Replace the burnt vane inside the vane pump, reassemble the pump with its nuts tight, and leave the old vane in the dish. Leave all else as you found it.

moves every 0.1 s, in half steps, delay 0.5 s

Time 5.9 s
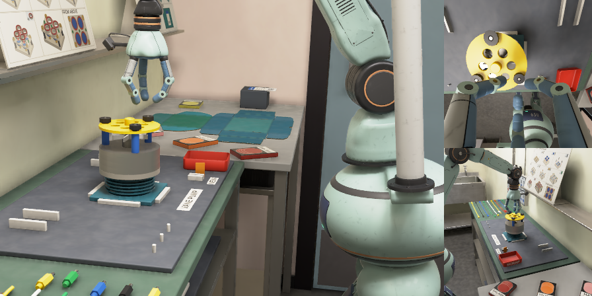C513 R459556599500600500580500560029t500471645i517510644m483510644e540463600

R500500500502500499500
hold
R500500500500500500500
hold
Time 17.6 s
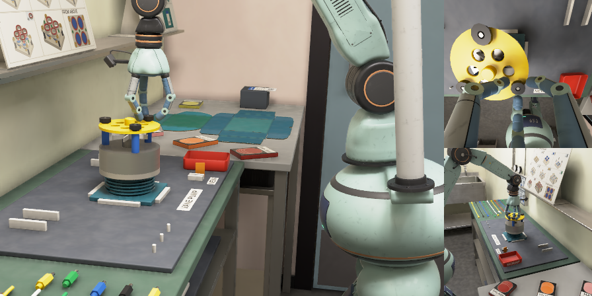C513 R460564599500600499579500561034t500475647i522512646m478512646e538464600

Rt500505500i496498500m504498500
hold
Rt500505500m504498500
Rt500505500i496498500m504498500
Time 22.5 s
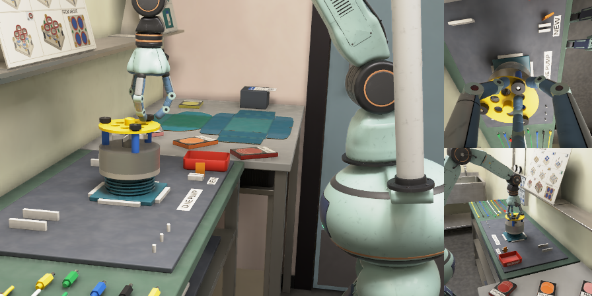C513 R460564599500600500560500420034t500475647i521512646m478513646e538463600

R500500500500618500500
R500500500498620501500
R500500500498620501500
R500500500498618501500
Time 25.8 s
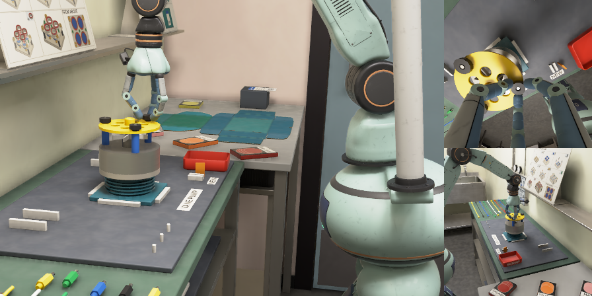C513 R460564599500600500596500528023t500482647i517510647m483510647e538463600

R501500502500380500500
R501498502500382500500
R501498502500382500500
R498498501500380500500
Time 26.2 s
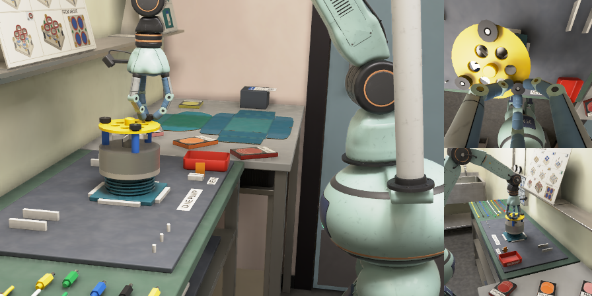C513 R460564599500600500536500593020t500483646i516509646m483509646e538464600

R498498501501380502500
R499498503503382501500
R498498501502382499500
R498498501502380499500
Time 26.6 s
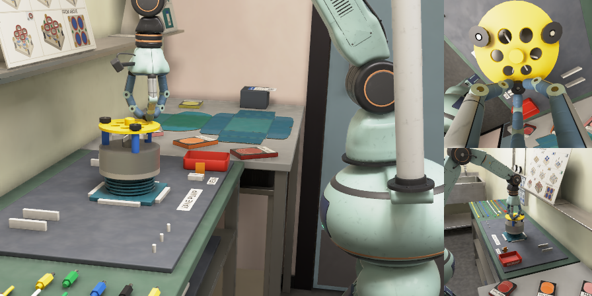C513 R460564599500600500460500591020t500483646i516508646m484509646e538464600

R498498501500382500500
R498498501500382500500
R498498501501380502500
R498498501501382502500
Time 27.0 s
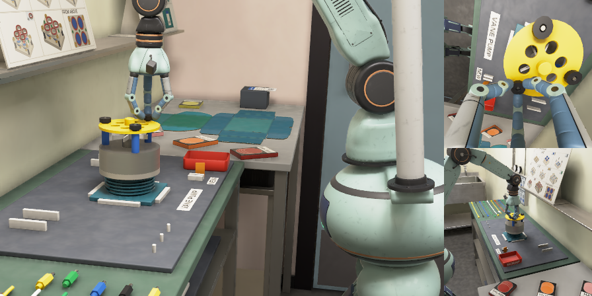C513 R460564599500600500403500525020t500483646i516508646m484509646e538463600

R498498501502382499500
R497498499502380499500
R499498498501380502500i485494493m513492493
R500500500501380502500
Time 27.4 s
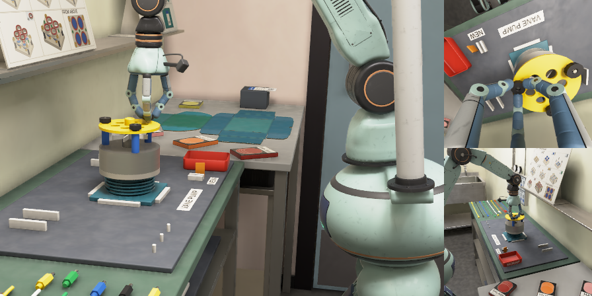C513 R460564599500600500428500431020t500483646i516508646m484509646e538463600

R500500500502382499500
R499498498502380499500
R499498498500378500500
R500498500500388500500i487492493m515493493
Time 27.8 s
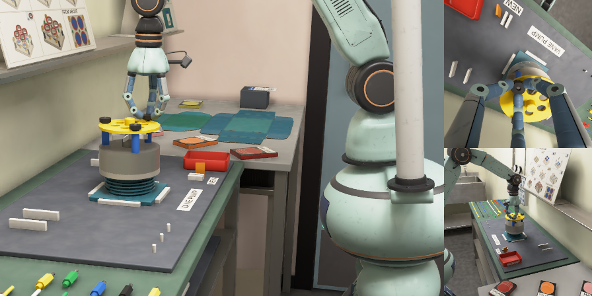C513 R460564599501600500497500400020t500483646i516508646m484509646e538464600

R500500500500432500500
R502500499500476500500
Rt500509496i489493494m513494494
R500498500500500500500t500508497i491495496m510496495
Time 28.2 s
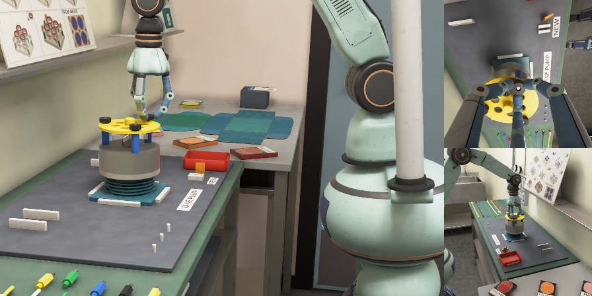C513 R460564599500600500576500435020t500483646i515510646m483509646e538464600

Rt500509496i489494495m512495494
Rt500506497i493496496m508497496
R502500499t500502499i497499499m503499499
R502500499500502500500t500499500i501500500m499500500
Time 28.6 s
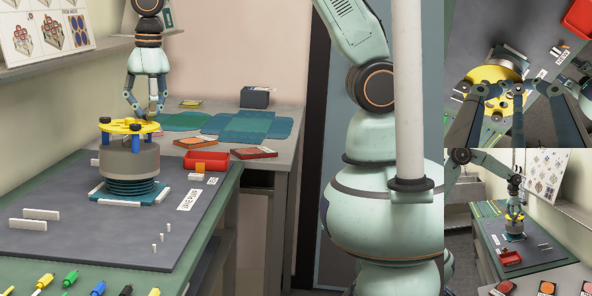C513 R460564599500600500599500484020t500483646i516509646m483509646e538464600

R500500500500508500500t500497500i503501500m497501500
R500500500500522500500t500495500i504502500m496502500
R500500500500558500500t500493500i505504500m495503500
R500500500500596500500t500495500i503503500m497502500
R500500500498612501500m499501500
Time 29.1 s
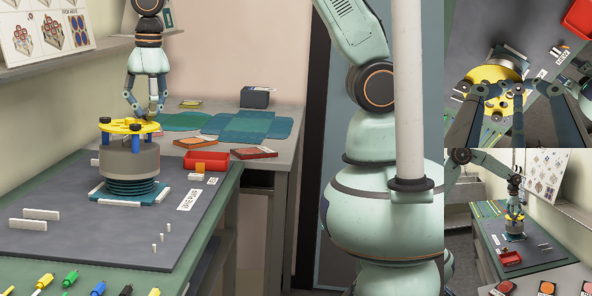C513 R460563599500600500599500484022t500482647i516509646m483510646e538463600

R500500500498616501500
R500500500500616500500
R500500500500616500500
R500500500498614501500
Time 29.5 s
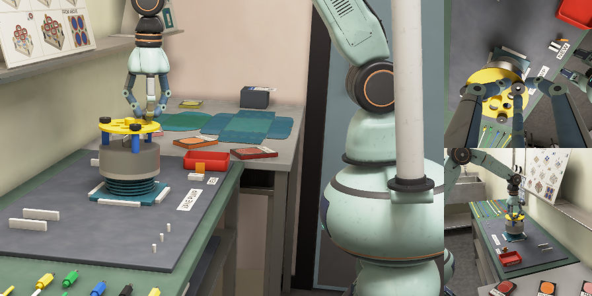C513 R460563599500600500593500463030t500477647i520511646m479512646e538464600

R500498500497616499500
R500500500499618498500
R500500500500616500500
R500500500498614501500
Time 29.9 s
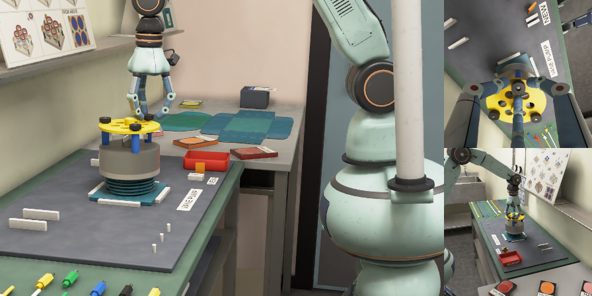C513 R460563599500600500522500402034t500475647i522513646m478513646e538463600

R500500500498614501500
R500500500500616500500
R500500500500616500500
R500500500498616501500
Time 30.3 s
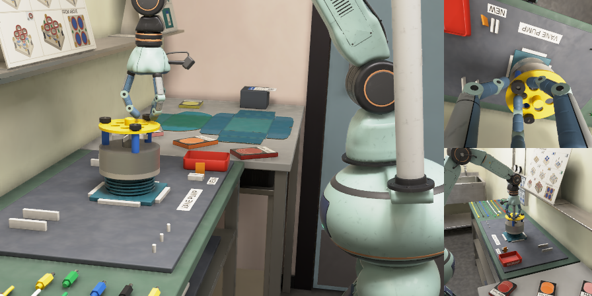C513 R460563599500600500448500415034t500475647i522513646m478513646e538464600

R500500500498614501500
R500500500498616501500
R500500500498614501500
R500500500498616501500
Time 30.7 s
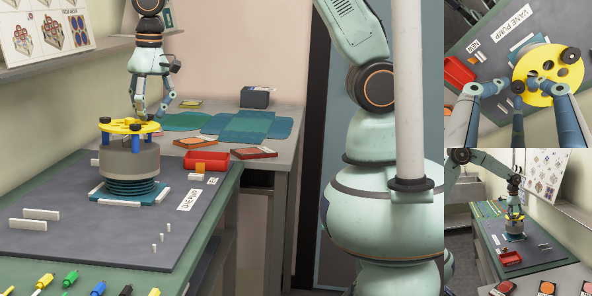C513 R460563599500600500401500484034t500475647i522513646m478513646e538463600

R500500500500616500500
R500500500499616498500
R500500500498616501500
R500500500498616501500
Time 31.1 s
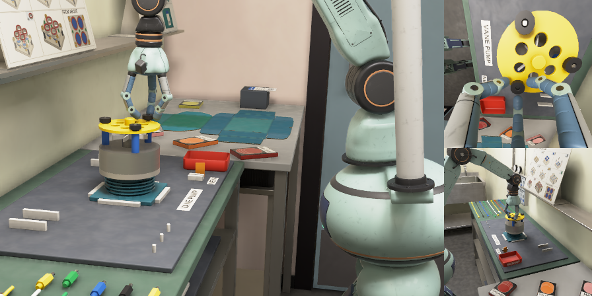C513 R460563599500600500424500565034t500475647i522513646m478513646e538463600

R502500499500616500500
R500500500500614500500
R500500500500606500500
R500500500500568500500
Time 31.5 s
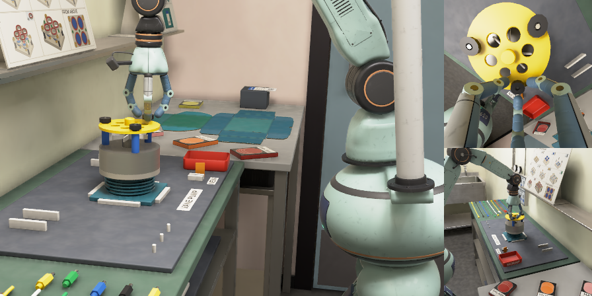C513 R460563599500600500501500600034t500475647i522513646m478513646e538464600

hold
hold
hold
Rt500505500i497498500m504498500
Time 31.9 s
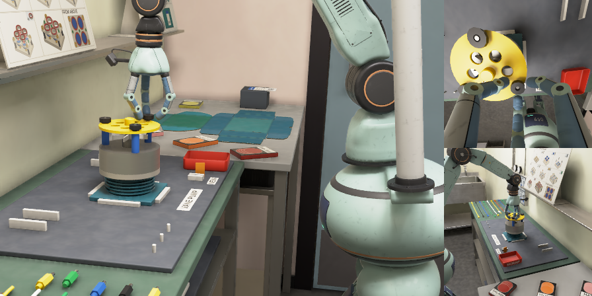C513 R460563599500600500583500555034t500475647i522513646m478513646e538463600

hold
Rt500505500i497498500m504498500
Rt500505500i496498500m504497500
R500500500500494500500t500505500i496498500m504497500
R500498500500480500500t500501500i496498500m504497500
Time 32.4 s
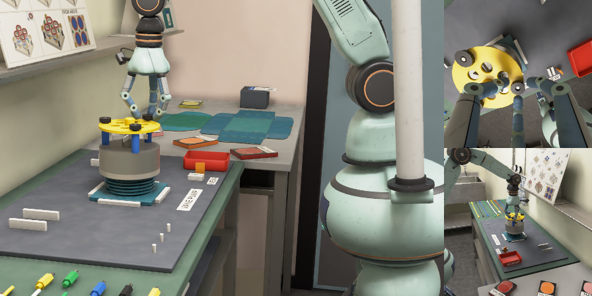C513 R460563599500600500593500538034t500475647i522513646m478513646e538463600

R500500500500444500500t500502499i500499500m502499499
R500500500500406500500t500506497i494496497m507496496
R500500500500388500500t500511495i489493494m513494493
R500500500500384500500t500514494i485491492m516492491
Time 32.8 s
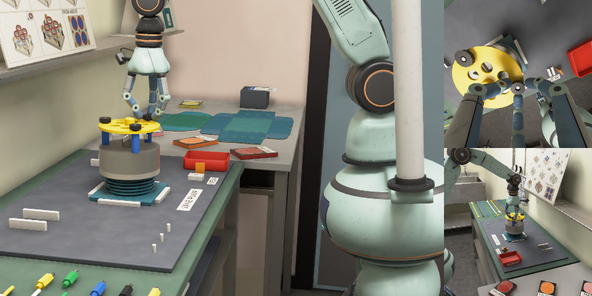C513 R460563599500600500593500538025t500480647i518511646m482510647e538463600

R500500500500382500500t500513494i486491492
R500498500502384499500
R501498502502386499500
R501498502500384500500
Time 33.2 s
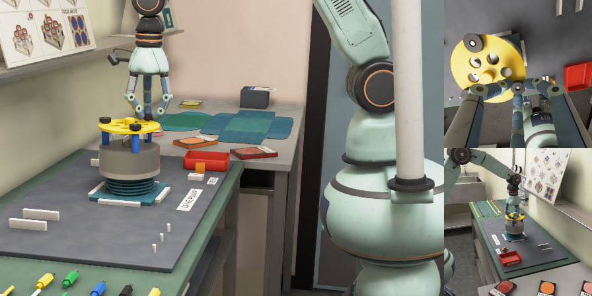C513 R460563599500600500570500571023t500481647i517510647m483509647e538463600

R501498502500384500500
R498498501501384502500
R498498501500384500500
R500498500502384499500
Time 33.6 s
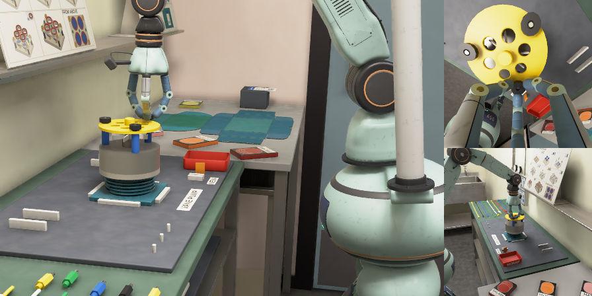C513 R460563599500600500490500599020t500483646i516509646m484509646e538463600

R498498501503386501500
R498498501500386500500
R500498500500382500500
R498498501502382499500
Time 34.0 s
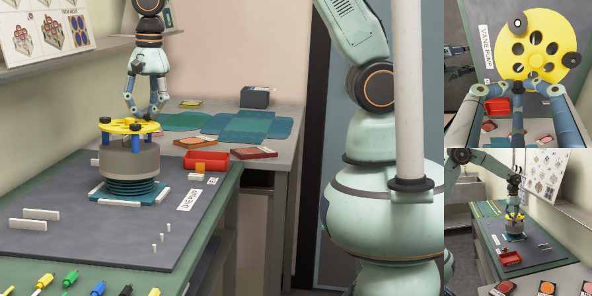C513 R460563599500600500417500556020t500483646i516509646m484509646e539463600

R500500500502386499500
R499500498500384500500
R500500500500384500500
R500500500501384502500i485493492
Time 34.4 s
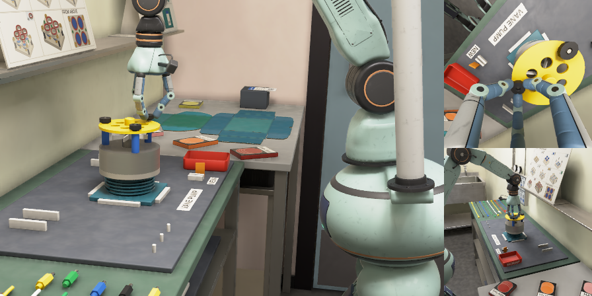C513 R460563599500600500408500462020t500483646i516509646m484509646e538463600

R500500500503384501500
R500500500502384499500
R500500500502384499500
R500500500500384500500
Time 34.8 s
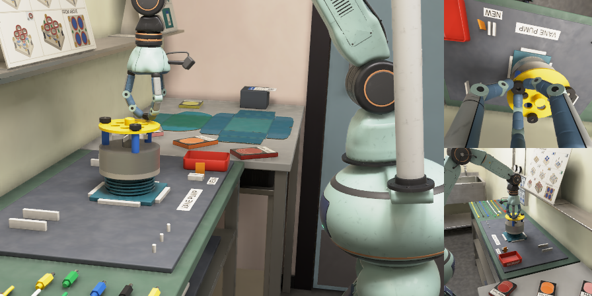C513 R460563599500600500470500405020t500483646i516509646m484509646e538463600

R500498500500386500500
R500498500500392500500
R500498500500432500500
R500496500500476500500
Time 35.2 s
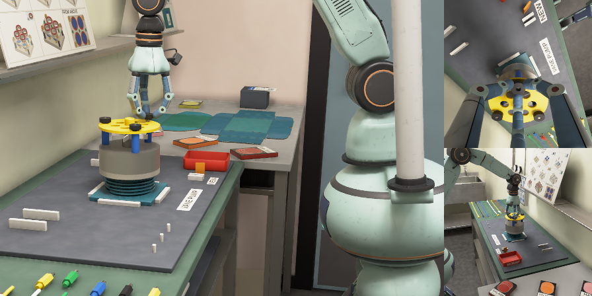C513 R460563599500600500545500410020t500483646i516509646m484509646e538463600

Rt500509496i488494494m513493494
Rt500508497i490495495m511495495
hold
hold
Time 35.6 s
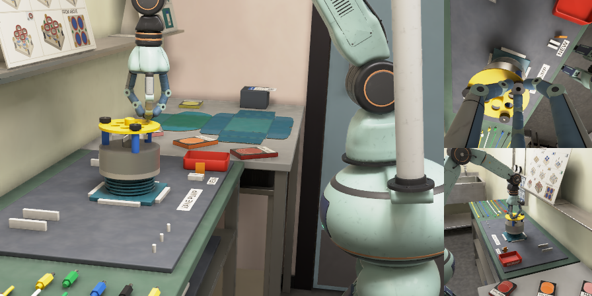C513 R460563599500600500597500474020t500483646i516510646m484509646e538463600

R500486500
R501472502
R502468518
R500472538502504499500
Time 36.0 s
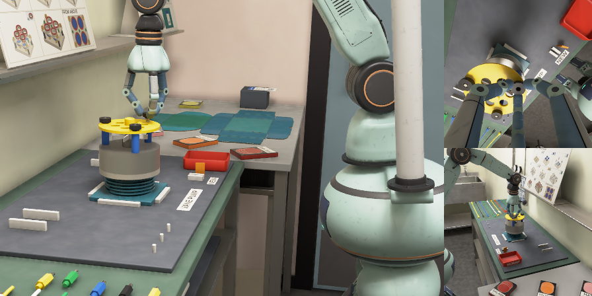C513 R460562599500600500599500485020t500483646i516510646m484509646e539463600

R498482566500524500500
R497494589500548500500
R499502601500578500500
R497504602500602500500t500508496i488494494m512494494
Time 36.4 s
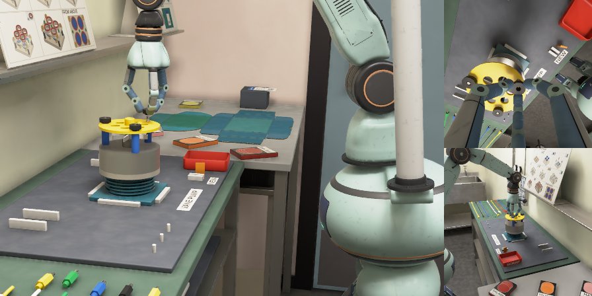C513 R460559599500600500599500484021t500483647i516510646m484509646e540463600

R499504601500614500500t500509495i487493493m513493493
R499508599500616500500t500511495i485493492m515492492
R499516589500614500500i485492492
R498524578502612499500
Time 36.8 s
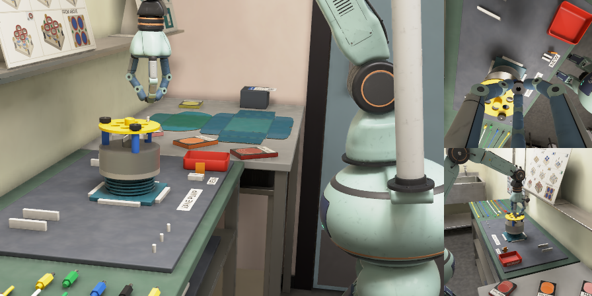C513 R460555613500600500594500467021t500483647i516510646m484509646e541462604

R499534568502612499500
R498542559500614500500
R500554551500616500500
R498562540500614500500
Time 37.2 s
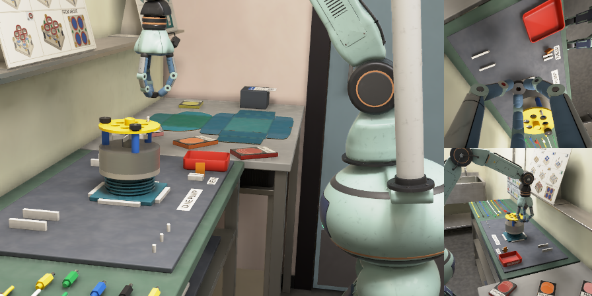C513 R460557635500600499540499408020t500483646i516510646m484509646e538465612

R499570530501614502500
R500578521501614502500
R502590512500614500500
R500594506500610500500
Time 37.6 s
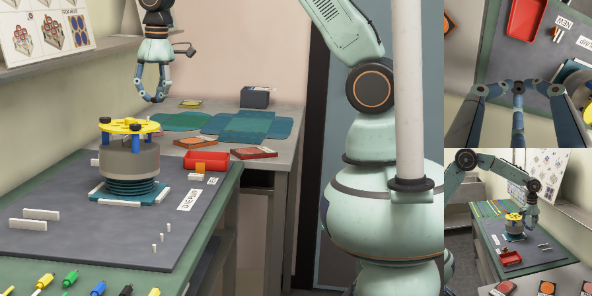C513 R459565652500600499447500415020t500483646i516510646m484509646e532471620

R499590503500592500500
R499576498501564502500
R501554497501534502500
R502536499
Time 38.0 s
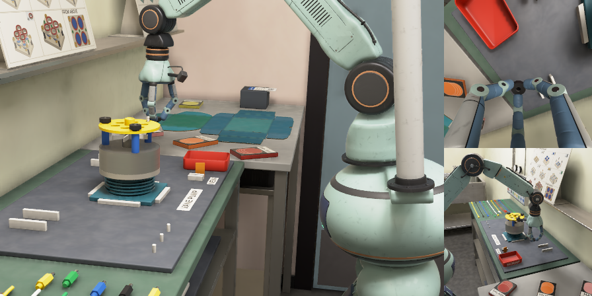C513 R459581658500600500401500485020t500483646i516510646m484509646e526477625

R500516500t500509496i487494493m514494493
Rt500507497i489495495m511495495
R500500500
hold
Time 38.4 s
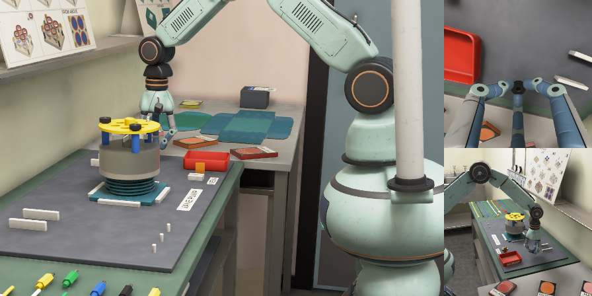C513 R459600658500600500410500544020t500483646i516510646m484509646e520485628

hold
R500502500
R500506500
R500510500
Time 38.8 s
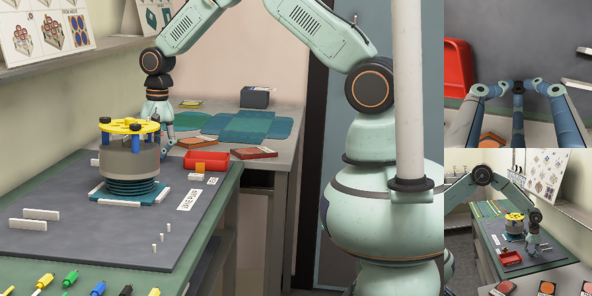C513 R459603658500600500411500545020t500483646i516510646m484510646e519486628

R500510500
R500510500
R500500500t500508497i488494494m513494494
Rt500509496i487493493m514493493
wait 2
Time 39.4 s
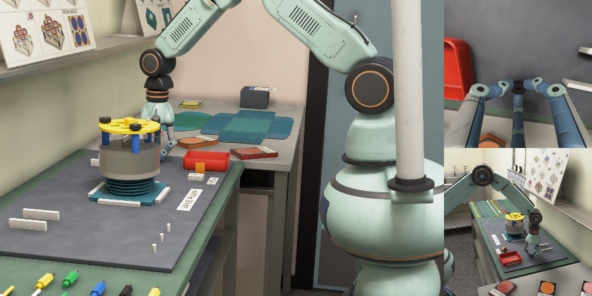C513 R459604658500600500411500545021t500483646i516510646m484510646e519486628

hold
hold
Rt500507497i489494495m512494494
Rt500503499i495498498m505498498
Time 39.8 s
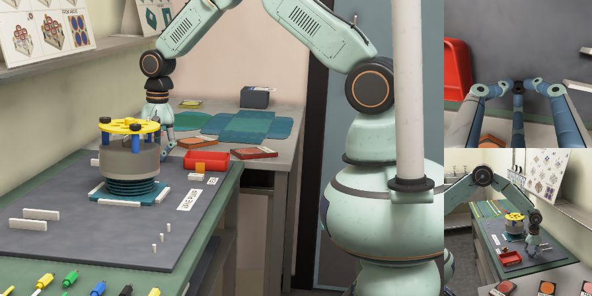C513 R459605658500600500411500545020t500483646i516510646m484509646e519486628

Rt500499500i501500500m499500500
R500498500t500497500i502501500m498501500
R500486500t500495500i504502500m496502500
R500468500500502500500t500491500i507504500m493504500
R500440500500514500500i506503500m495503500
R500420500500530500500t500496500i503501500
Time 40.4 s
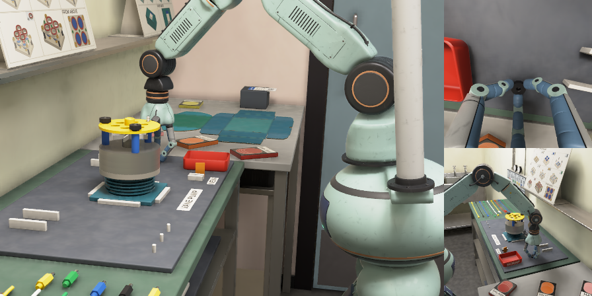C513 R459605658500600500411500545022t500482647i517510646m483510647e519486628

R499408498498546501500t500499500
R501406496498558501500
R500414487500564500500
R499422477499566498500
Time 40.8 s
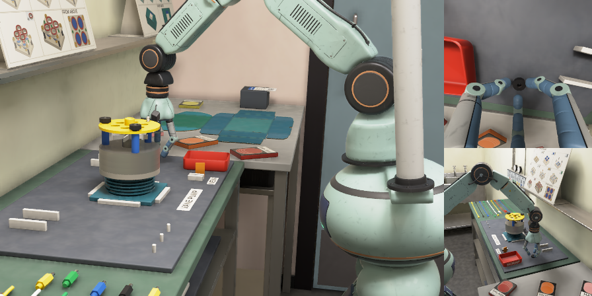C513 R459600658500600500412500547033t500476647i521513646m479512647e520485628

R497432465497566499500
R496438455498566501500
R497448444500566500500
R498454435500566500500
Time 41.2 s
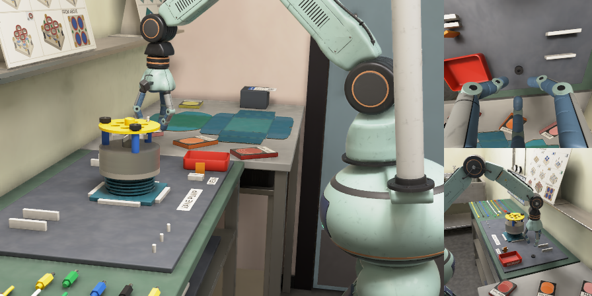C513 R459580657499600500435499576038t500473647i523513646m477513647e527476624

R497464425498564501500
R496472417498566501500
R495480407497566499500
R494484399497566499500
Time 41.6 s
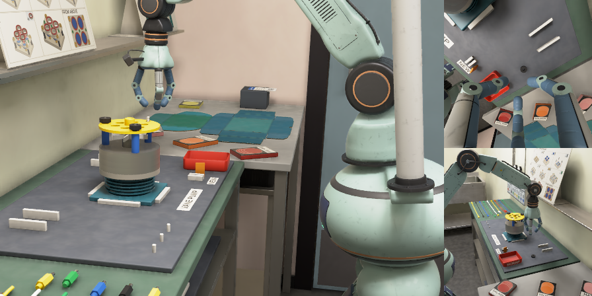C513 R459565649500600500479500598038t500473647i523513646m477513647e532470619

R494490392498566501500
R496496390498566501500
R496498392498566501500
R494498392498564501500
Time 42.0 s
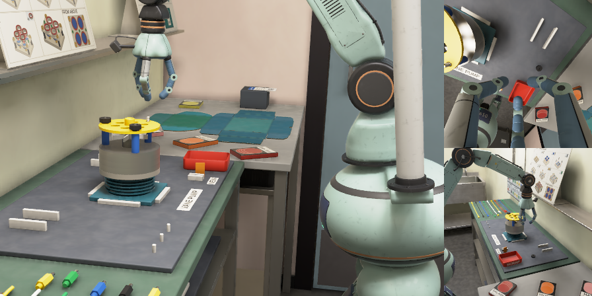C513 R458558632499600500528500596038t500473647i523513646m477513647e537466612

R494498392497552499500
R494500392497538499500
R496504403498520501500
R496512417
